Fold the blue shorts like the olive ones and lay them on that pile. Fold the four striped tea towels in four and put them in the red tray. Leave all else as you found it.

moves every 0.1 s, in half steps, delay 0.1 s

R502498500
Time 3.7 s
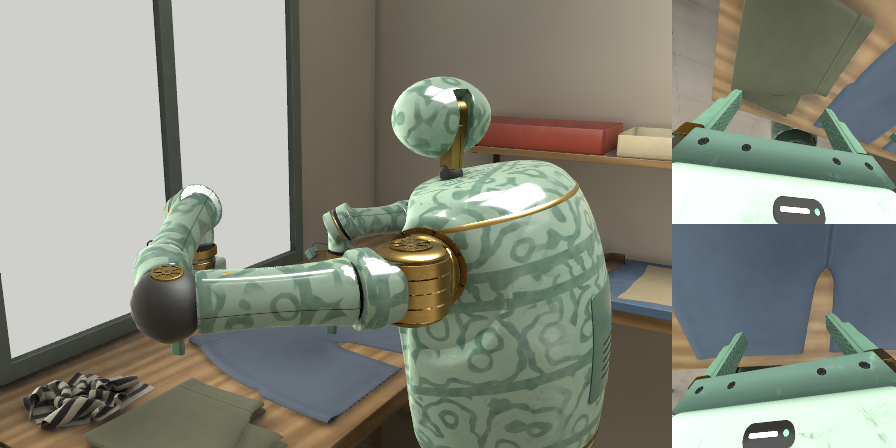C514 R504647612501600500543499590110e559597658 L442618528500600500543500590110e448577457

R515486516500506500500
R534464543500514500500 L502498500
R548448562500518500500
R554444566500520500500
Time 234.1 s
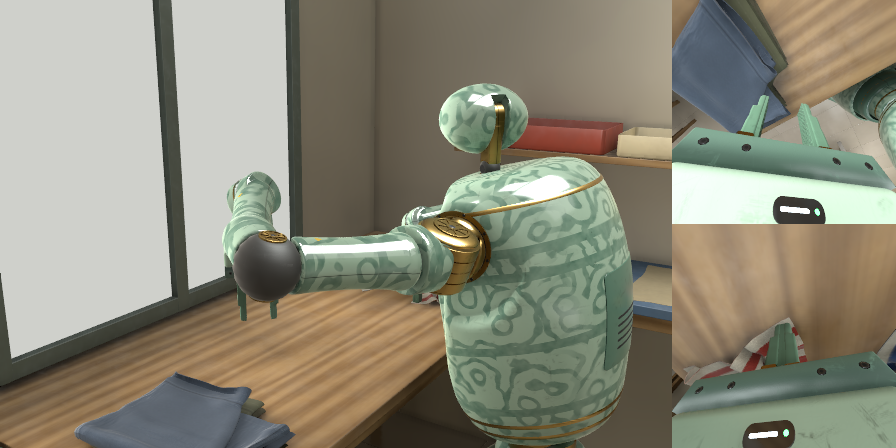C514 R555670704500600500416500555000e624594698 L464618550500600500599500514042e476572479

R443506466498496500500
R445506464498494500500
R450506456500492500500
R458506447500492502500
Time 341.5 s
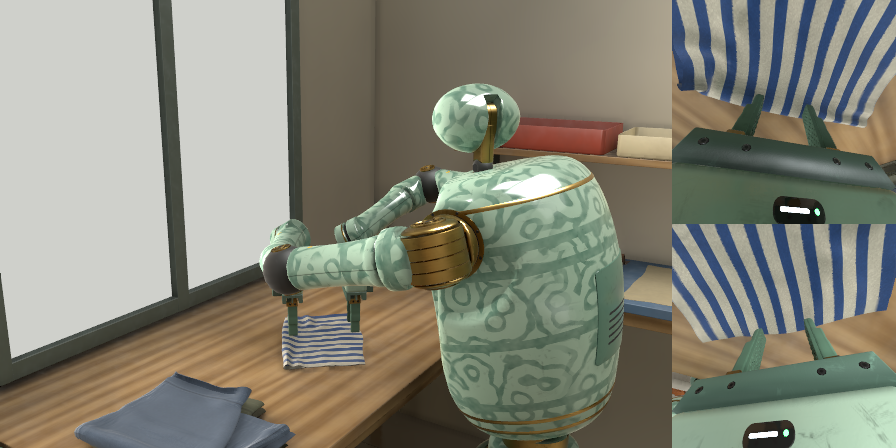C514 R511662644500600500491500600055e561586691 L475661641500600500507500400055e477602568

R500510500 L502510498
R500518500 L504518496
R498524500 L504524496
R498526500 L502526498
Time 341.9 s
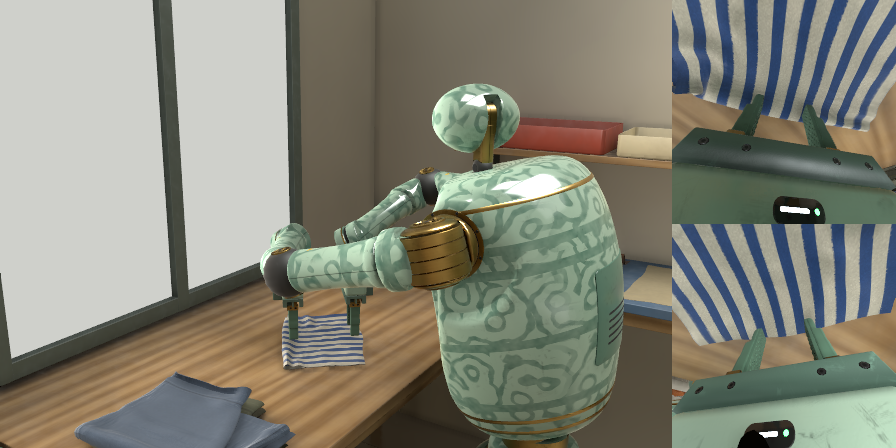C514 R510665644501600500491500600055e561587691 L475664640500600500507500400055e477603568

R498526498 L504526498
R500524498 L504522498
R500514500 L502514496
R500508500
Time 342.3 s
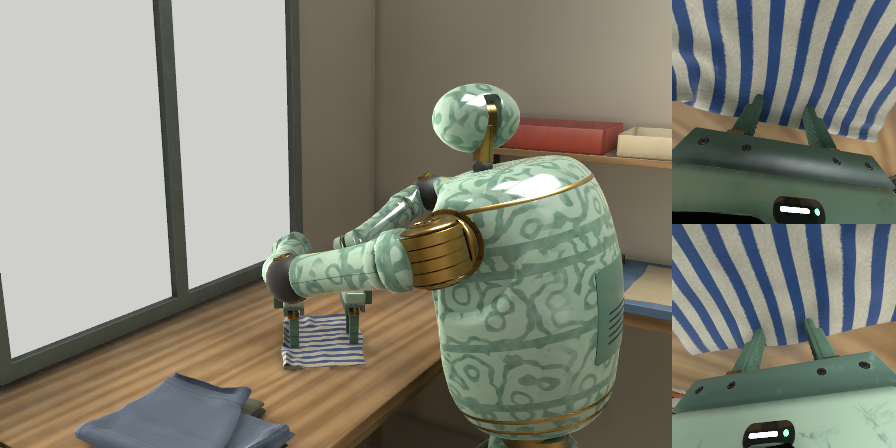C514 R510670644500600500491500600055e560591690 L475668640500600500507500400055e478606568

hold
hold
R500508500500500500494 L502508498500500500494
hold
hold
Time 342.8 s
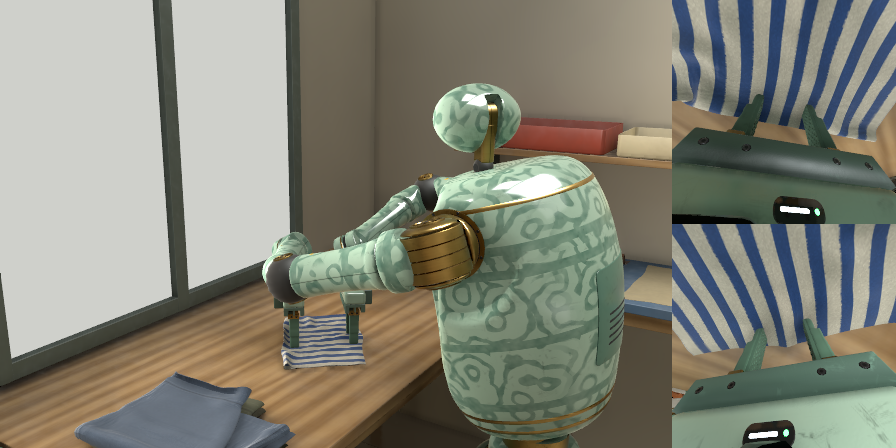C514 R510670644500600500491500600050e561591690 L475668640500600500507500400050e478606568

hold
R502508500502500498494 L500508498500500498494
hold
R502508502500500498494 L500508500500500500494
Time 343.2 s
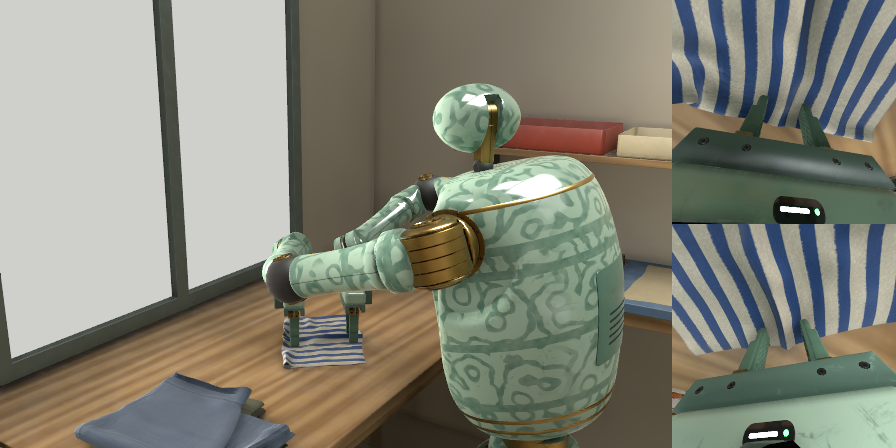C514 R510670644500600500491500600044e560591690 L475668640500600500507500400044e478606568

hold
R500508504500502500494 L500508500498500500493
hold
R502508502502500498494 L500508498500500500494
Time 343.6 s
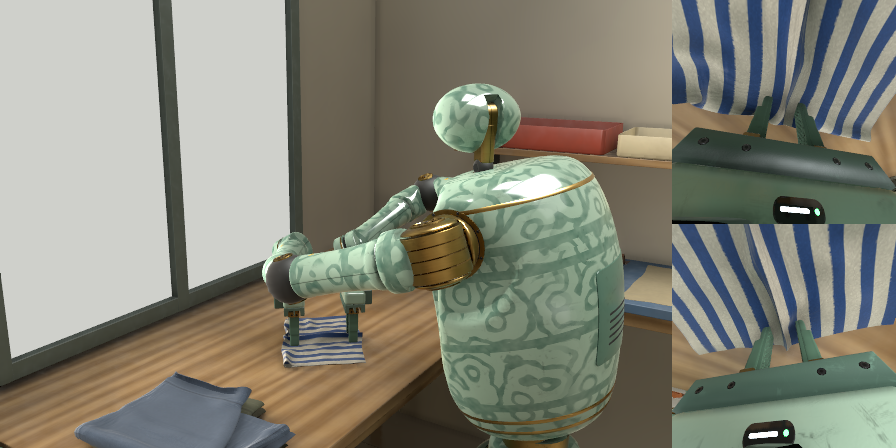C514 R510670644500600500491500600033e561591690 L475668640500600500507500400033e478606568

R502508502502500498500
R502508502500500498494 L500508498500500500494
R502508502
R502508502502500498494 L500510500500500498493
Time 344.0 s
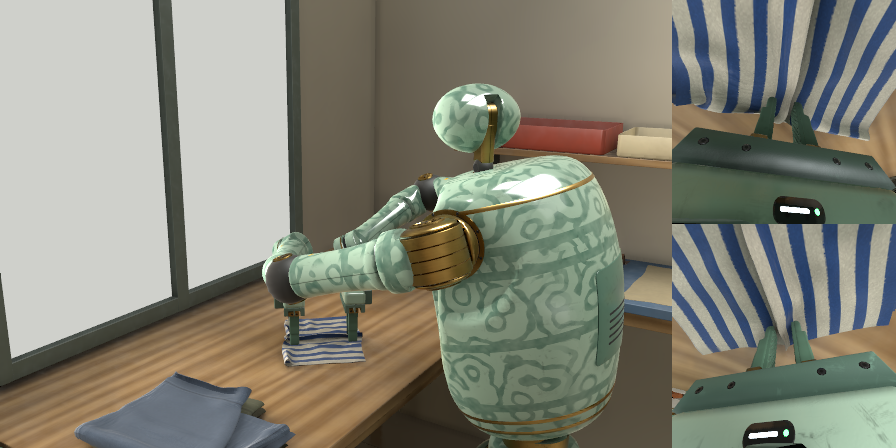C514 R510670644500600500491500600022e560591690 L475668640500600500507500400022e478606568

hold
hold
hold
hold
R502508502500500500492 L500508498498500500492
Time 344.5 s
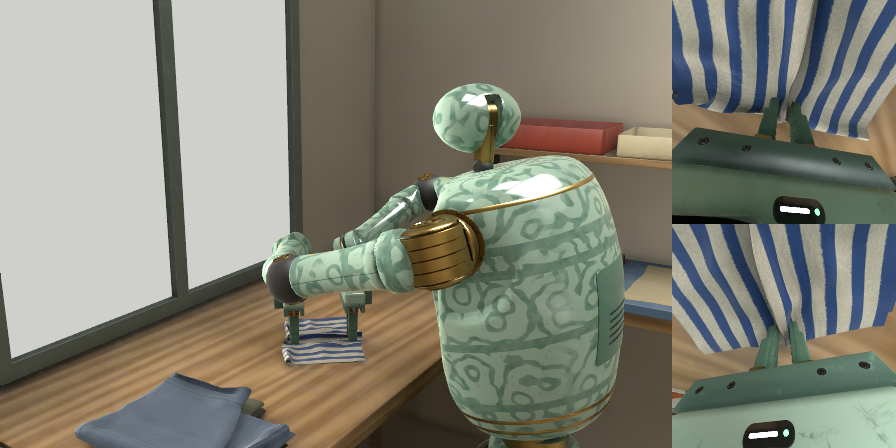C514 R510670644500600500491500600017e560591690 L475668640500600500506500400017e478606568

R502508502500500500492 L500508500498500500492
L500510498500498500495
hold
hold
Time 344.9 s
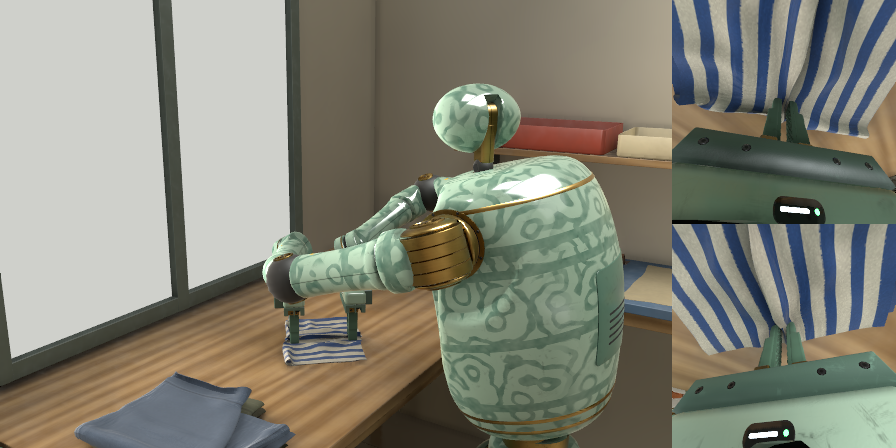C514 R510670644500600500491500600009e560591690 L475668640500600500507500400005e478606568

hold
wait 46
R500480504 L500482500
R500454504500498498500 L498454500498496500500
R500434500500498500495 L498434500
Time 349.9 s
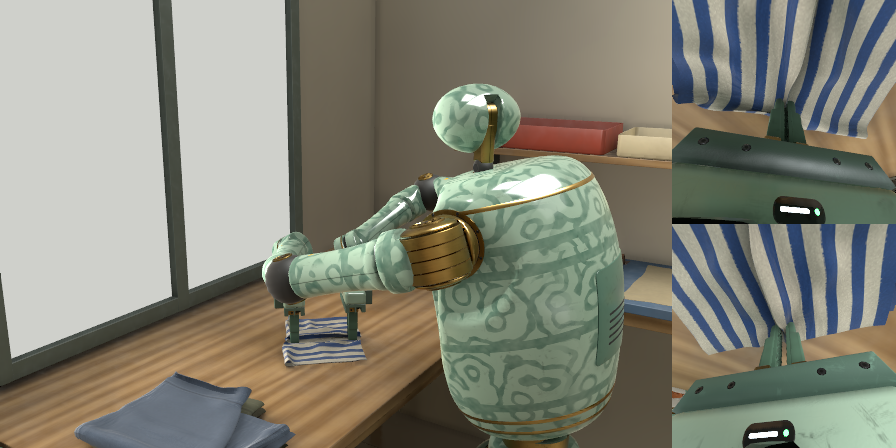C514 R510669644500600500491500600008e561590690 L475668640500600500507500400002e478606568

R504432498502498500500 L502430498500494500500
R502434500502496498494 L500432498
R500436500500496498500 L500436500500494500500
R500440500500496500500 L502440500500494500500
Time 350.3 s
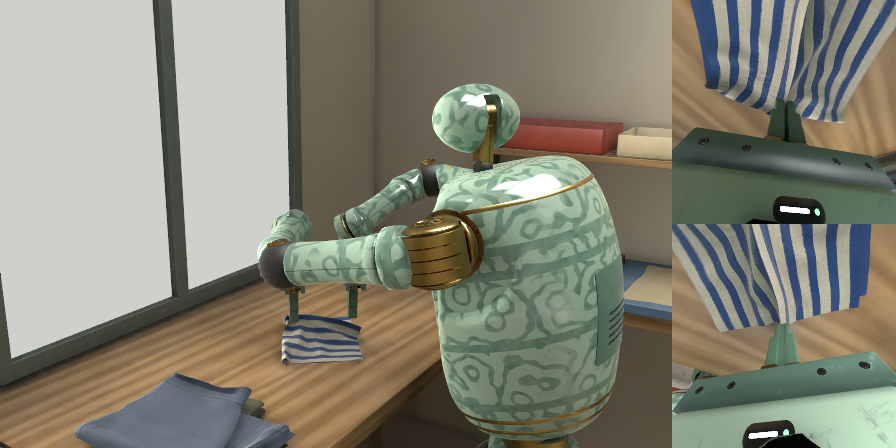C514 R510655644500600500489500599000e561581691 L475653640500600500511500401002e475598567

R502464500 L502462498
hold
hold
R500500500 L500498500
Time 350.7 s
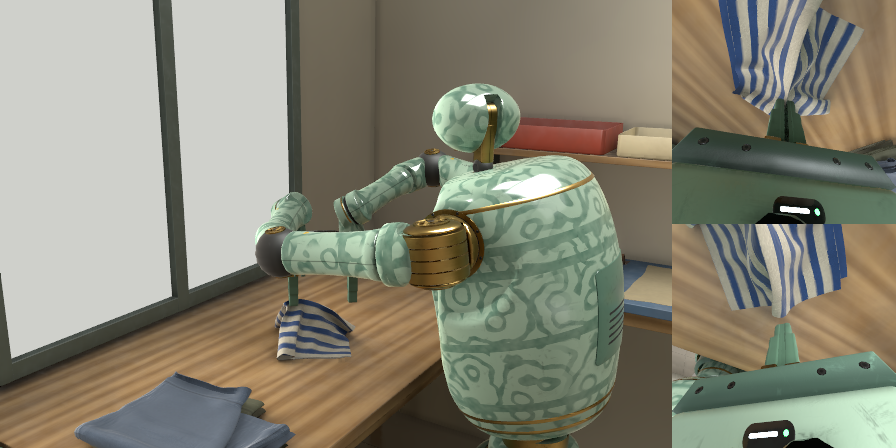C514 R510647644500600500487500599000e562576692 L475645640500600500513500401002e474593567

hold
hold
hold
hold
hold
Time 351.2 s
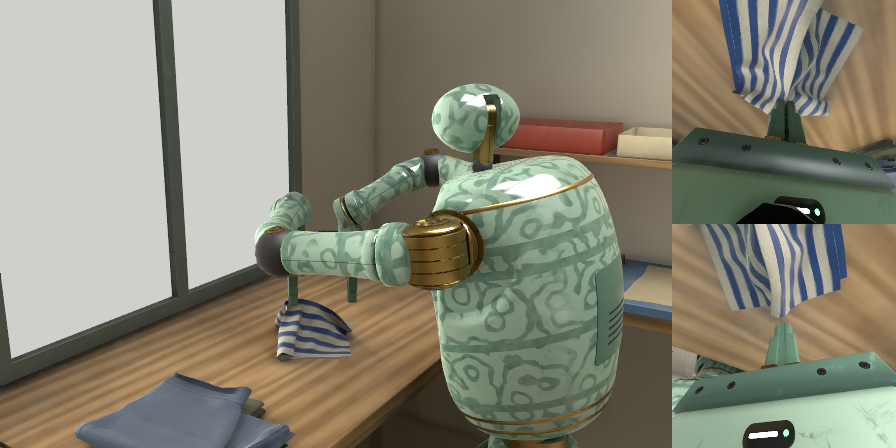C514 R510647645500600500487500599000e562576691 L475645640500600500513500401002e474593567

R502504498500502500515 L500520498500502500500
R500510498500502500530 L496540498500504500500
R500514500500502500500 L494550498500504500500
R498512500500502500540 L494546500500504500500
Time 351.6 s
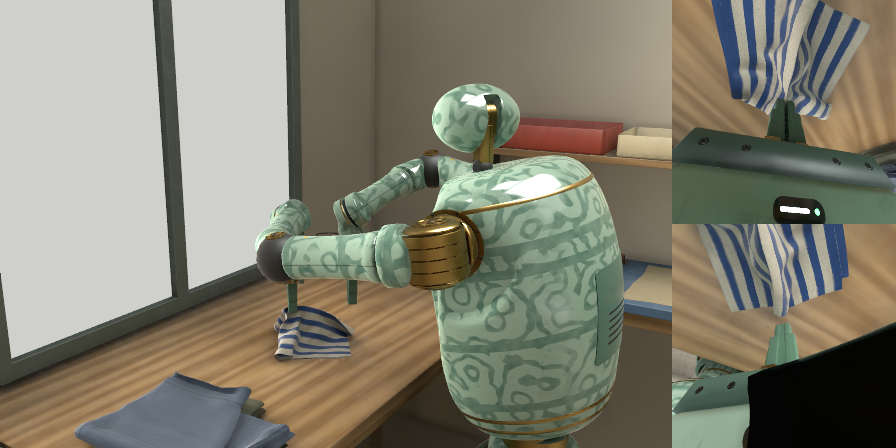C514 R510648644500600500488500599000e562576691 L475651640500600500512500401002e474596567

R500512500500504500534 L496546498500504500500
R500512498500504500520 L496546498500504500500
R500514498 L496546498500504500500
R500512500500502502500 L496544498500504500500
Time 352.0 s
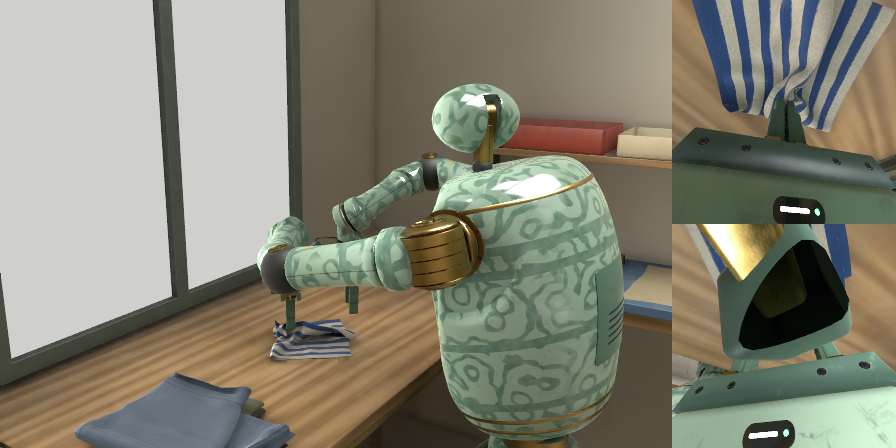C514 R509651644500600500490500600060e561578691 L473661640500600499508499400002e476602567

R500506500 L498528498
hold
L500500500
hold
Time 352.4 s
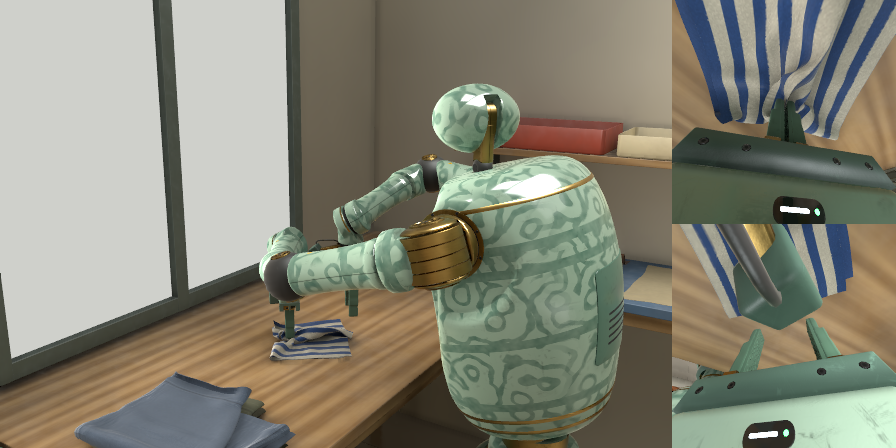C514 R509652644500600500491500600060e561579691 L473665640501600500507499400002e477605567

L500500500500500502509
hold
L500498500500500500513
L500496500
L500494500500500500511
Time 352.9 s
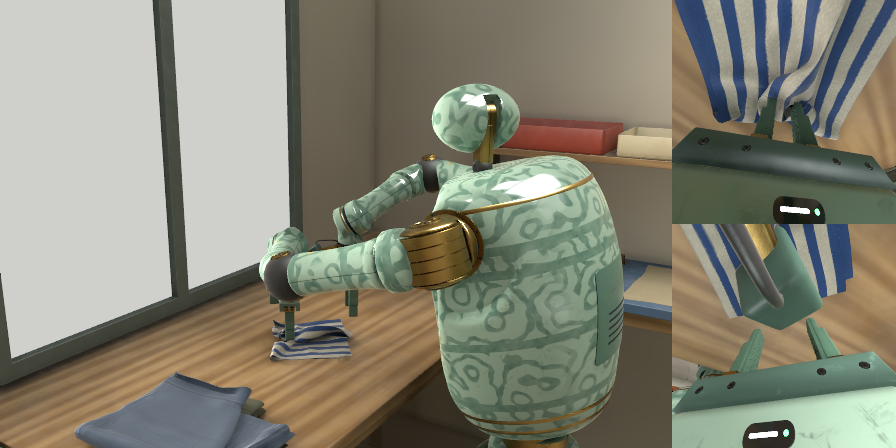C514 R509652644500600500491500600060e561579691 L473665640500600499507499400022e477605568

hold
L502492498
L500474498
L500454498
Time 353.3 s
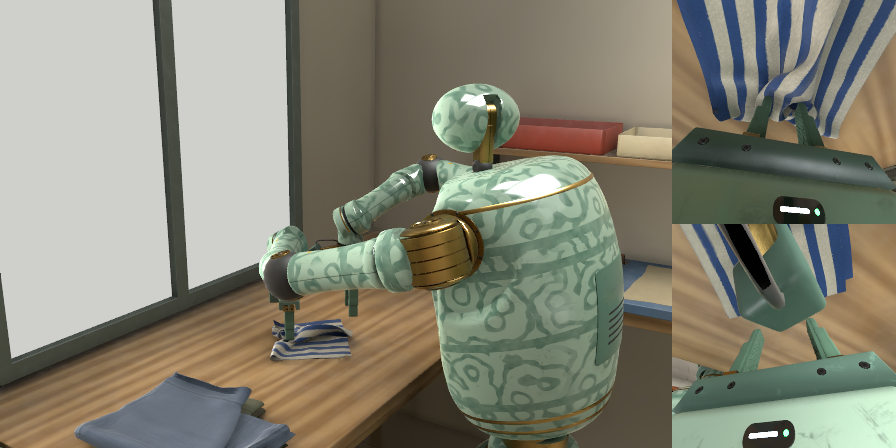C514 R509652644500600500491500600060e561579691 L473664640500600499507499400033e477605567

L500442498
R500500504500498500489 L500446494500498500492
R495498528500488500500 L499464472500488500500
R490496552500476500490 L500484448500476500493
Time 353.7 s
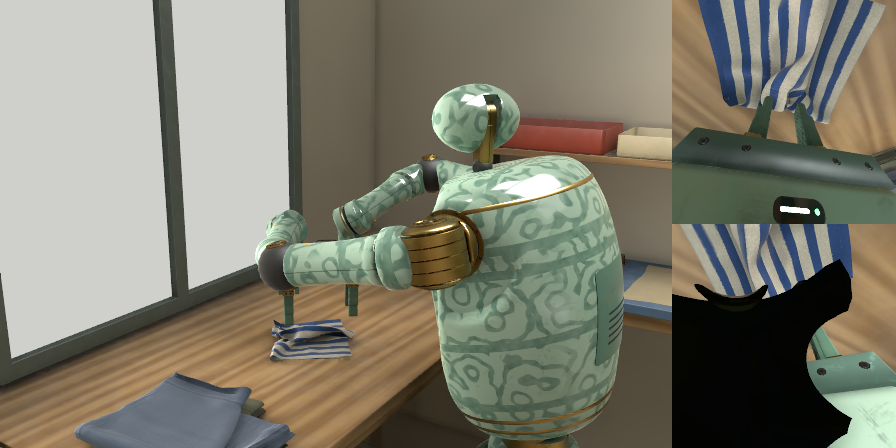C514 R509652645500600500491500600049e561579691 L473654639500600500508500400025e475599566

R488494566500468500500 L502494434500468498500
R488496568500468500489 L502496432500468498493
R486494569500468500500 L504496432500468500500
R484496561502468500491 L506496438498468500500
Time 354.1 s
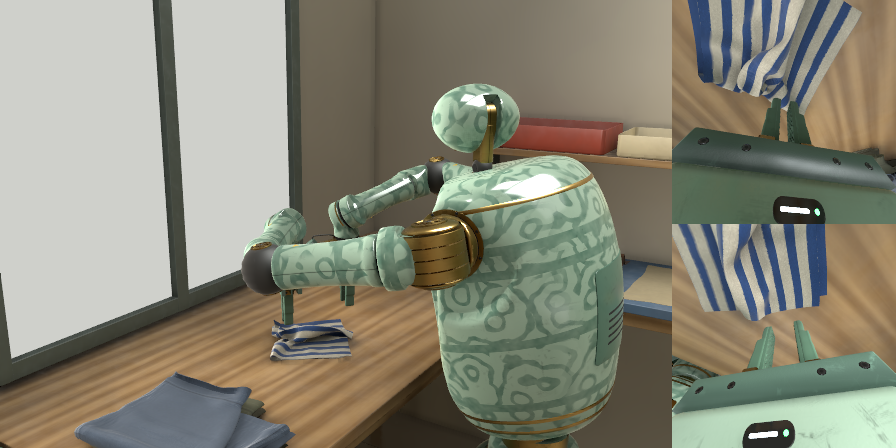C514 R507652657500600500471500596028e567581695 L472652627500600500527500404011e468597554

R467500533502468500500 L523498461498468498500
R448506506502468500491 L540502487500468498496
R436508490500468500500 L548504498500468500500
R435508486500470500490 L550502502498468500495
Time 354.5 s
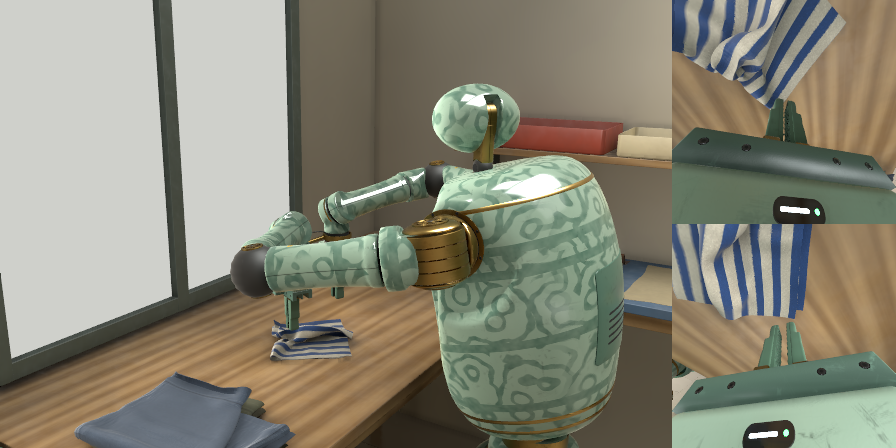C514 R500652665500600500449500586010e565584694 L477652619500600500549500413004e465595547

R435506486502470502500 L550502502498468498500
R439508486502470502500 L548502500500470498500
R462504491500480502500 L530502499500482500500
R486500494 L512500500500494500500
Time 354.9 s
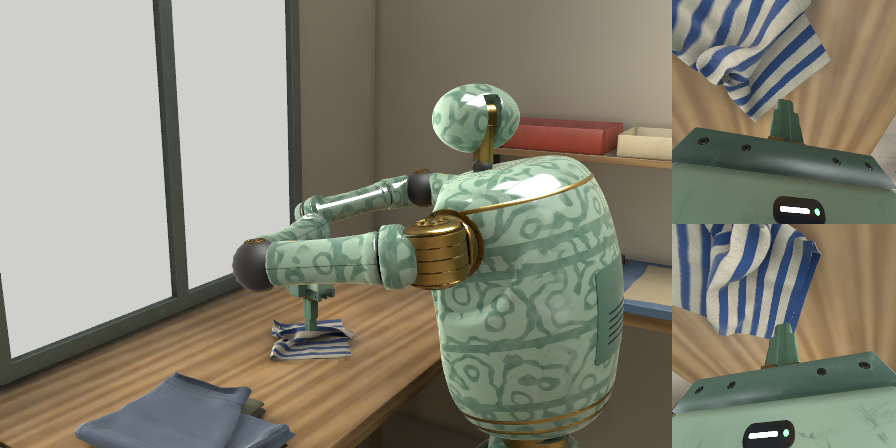C514 R487654663501600500431501573000e554588685 L487652619500600500568500426000e466593550

hold
hold
hold
hold
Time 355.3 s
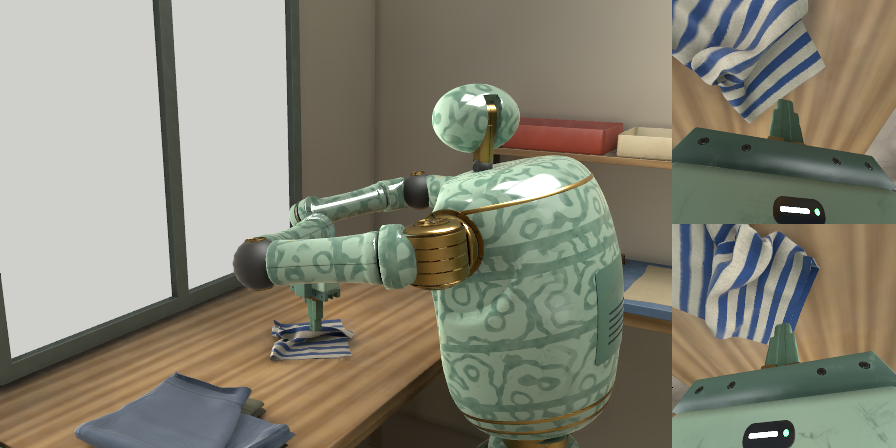C514 R485654663500600500429501570000e553588684 L488653619500600500570500428000e466593550

R494520498 L488520502
R488542494 L474542505
R486554492 L466556507
R486548494 L468550505
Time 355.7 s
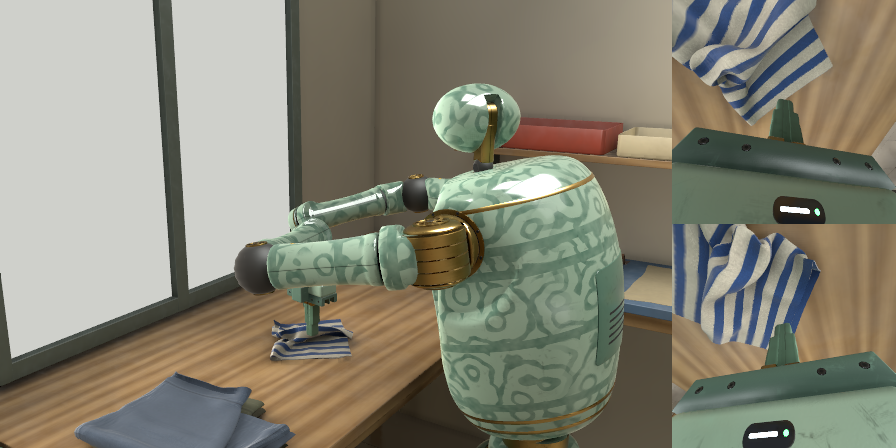C514 R484659662500600500429501571000e552591683 L486657620500600500570499428000e466596550

R492540496 L482540503
R498530496 L494530500
R502524498 L502526500
R502522500 L502522500
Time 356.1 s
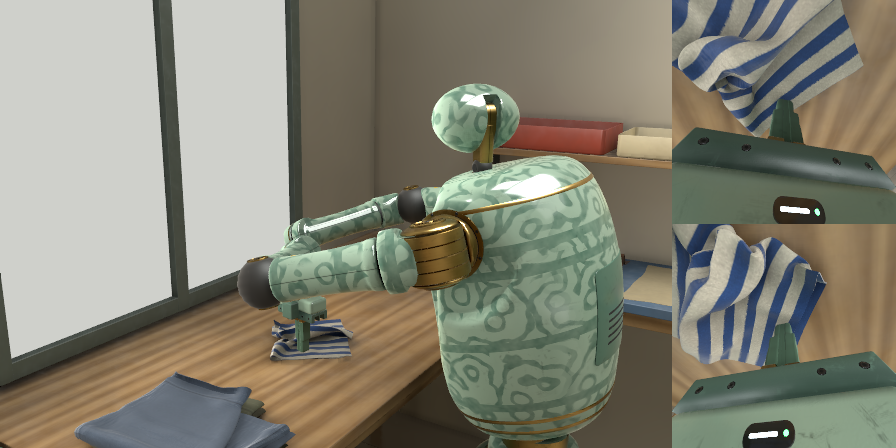C514 R482668661501600500429501571000e550597679 L481666621501600500570499428000e468602550

R500514500 L502514498
R502506500
hold
hold
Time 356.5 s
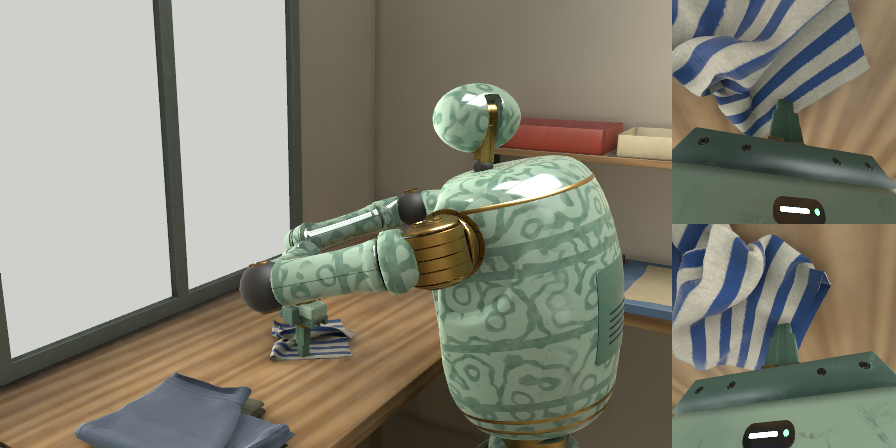C514 R482670661500600500429500571000e550598679 L481668621500600500570500428000e468604550

R500506510 L501506484
R501506522 L501506470
R501506528 L501506462
R501506528 L503506460
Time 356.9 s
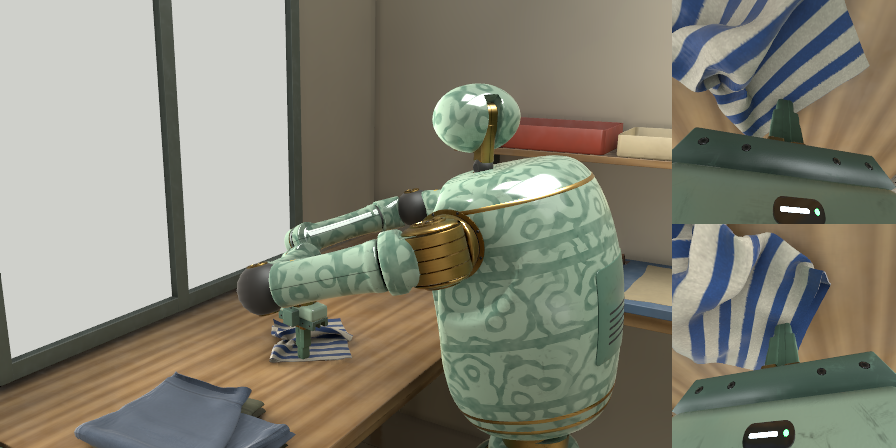C514 R481670664500600500429500570000e550598679 L481668617500600500570500428000e467604547

R499506528 L503506460
R499506530 L503506460
R501506530 L501506460
R501506528 L501506464
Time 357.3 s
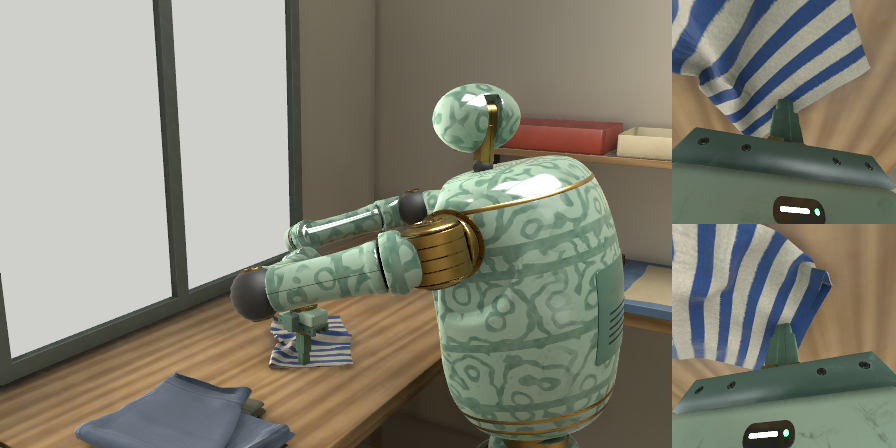C514 R481670669500600499429500571000e551599680 L482668609500600501570500428000e465604540

R501506518502500500500 L501506476
hold
R502506506
hold
R502502506 L502502496
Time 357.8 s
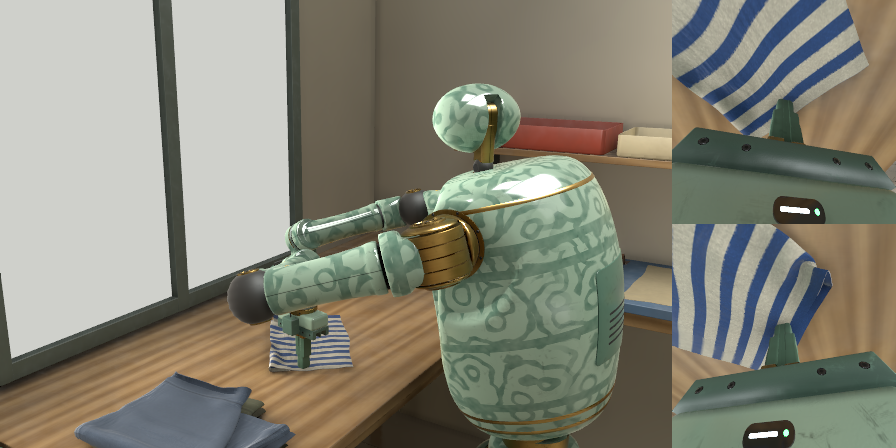C514 R481670671500600500429500570000e551599680 L482668606500600501570501428000e465603536

R502486506 L502486496
R502466504 L500466496
R500448500 L500450498
R504446496500502500511 L498448502500502500511
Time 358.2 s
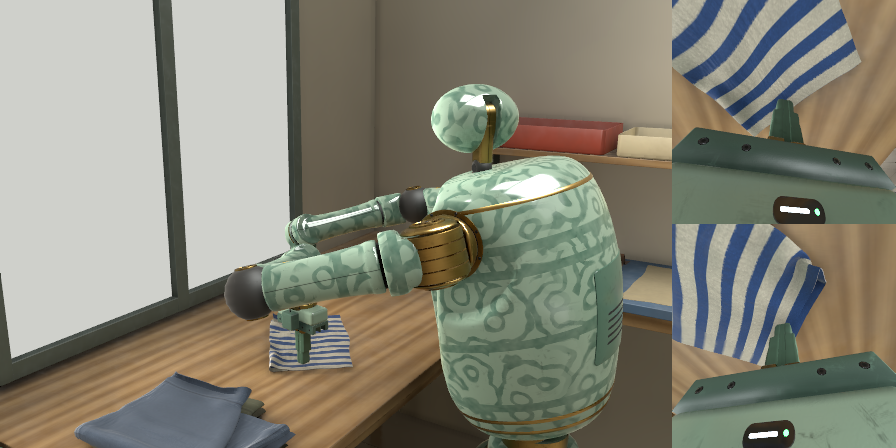C514 R481666672500600500429500571000e552597681 L482664606500600500570500428000e464601536

R519454485500512500500 L481454515500512500500
R539462475500524500522e525464529 L463460527500524500513
R549466468500532500500 L455464532500530500500
R551464466498534498511 L453464534500532500511
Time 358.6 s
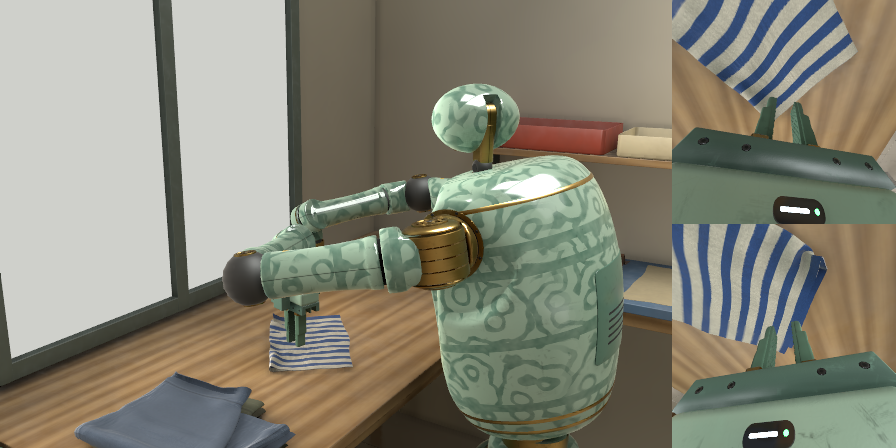C514 R486656668499600501438499578022e555591686 L477655609500600500561500421022e463595537

R551464466498532498500 L453466534500532500500
R549468464498532498507 L455468536500532502508
R538480451500532498500 L471480543500532502500
R524492437500532498508 L488492552500532500507
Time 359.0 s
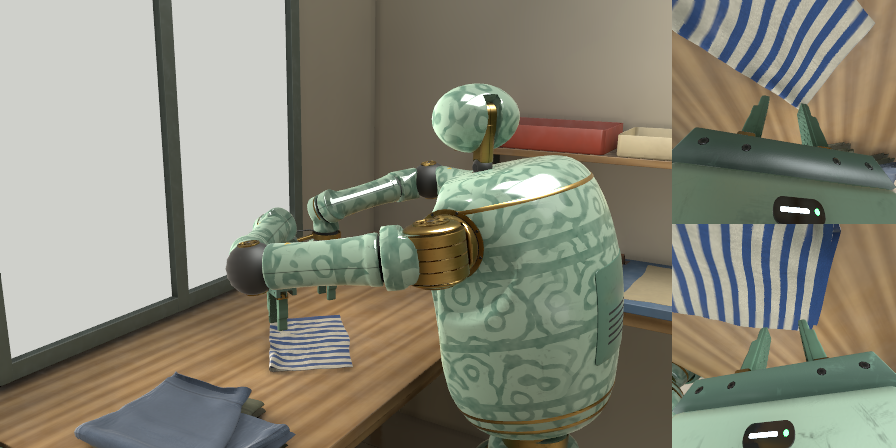C514 R496649661499600500458500591040e561583691 L467648617500600500540500409041e464593543

R516500431500532498500 L496500556500532500500
R516500429498532500507 L496500558502532502507
R518498429498532500500 L498500558502530502500
R516498435498530500500 L498500554502528502500
